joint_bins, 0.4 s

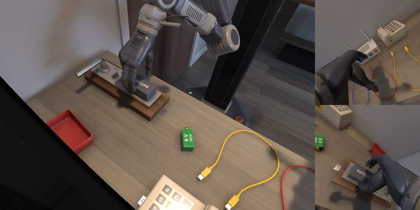R joints -56 48 62 112 -34 -92 -26, 496 -148 854, 0 0 -100, 100 -1 0, 64, tips 15 7 124, 24 86 126, 6 86 125, -10 40 66, -22 39 60. L joints 62 71 -46 98 59 -99 16, 506 353 985, 0 0 -100, -100 0 0, 96, tips 15 12 123, 21 -106 124, 4 -106 125, -13 -107 122, -28 -104 102. Torso joints 470. Base. Camera 825 138 1288, -51 -33 -79, -59 81 4

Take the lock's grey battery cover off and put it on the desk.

119 112 140 124 141 143 136 121 128 138 128 128 119 128 128 118 128 128 128 128 128 128 128 128 128 128 128 128 128 128 255 128 128 128 128 128 128 128 128 128 128 128 128 128 128 128 128 128 128 128
